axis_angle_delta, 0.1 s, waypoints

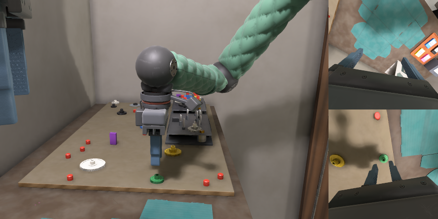R 498 -289 874, 0 0 -100, 42 91 0, 32. L 739 -13 1094, 0 0 -100, 0 100 0, 110. Base. Camera 693 296 1153, -33 -91 -26, -94 34 0

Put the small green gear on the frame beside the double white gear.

right position: 0.0 0.1 -0.8; rotation: -0.43 -0.38 0.82 0.4; gripper: 3.1
left position: 0.1 0.0 0.0; rotation: -0.80 -0.54 0.28 0.1
base: 0.0 0.0 0.0
